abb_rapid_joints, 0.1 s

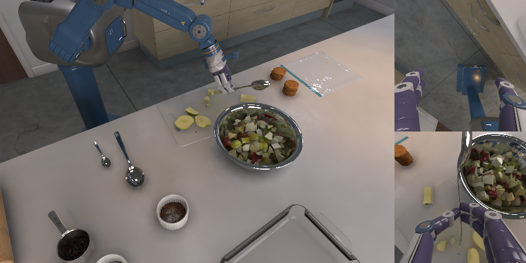R joints 142 0 72 -9 -39 96, 743 -251 135, 51 -10 -86, -4 -99 9, 0, tips 0 -8 145, 12 6 146, -12 6 146. L joints 161 0 73 0 -87 90, 547 225 263, 0 0 -100, 0 -100 0, 126, tips 0 75 145, 12 -74 147, -12 -74 147. Torso joints 648. Camera 793 -1002 736, -14 65 -75, 97 23 1
T_ROB_R: MoveAbsJ [142.1,0.3,71.7,-9.3,-39.1,96.2], vmax, fine, tool0;
T_ROB_R: g_MoveTo 0.0;
T_ROB_R: Set_thumb [0.0,-7.7,144.7];
T_ROB_R: Set_index [11.5,5.8,145.8];
T_ROB_R: Set_middle [-11.5,5.9,146.0];
T_ROB_L: MoveAbsJ [161.2,0.0,72.8,0.0,-87.5,90.0], vmax, fine, tool0;
T_ROB_L: g_MoveTo 126.1;
T_ROB_L: Set_thumb [0.0,75.2,145.4];
T_ROB_L: Set_index [11.5,-74.1,146.5];
T_ROB_L: Set_middle [-11.5,-74.1,146.5];
Set_torso [648.0];

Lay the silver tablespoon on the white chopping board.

T_ROB_R: MoveAbsJ [142.1,0.3,72.2,-5.0,-38.9,97.3], vmax, fine, tool0;
T_ROB_R: Set_thumb [0.0,21.3,125.7];
T_ROB_R: Set_index [11.5,-19.8,130.1];
T_ROB_R: Set_middle [-11.5,-19.3,131.8];
T_ROB_L: MoveAbsJ [161.3,0.0,72.9,0.0,-87.5,90.0], vmax, fine, tool0;
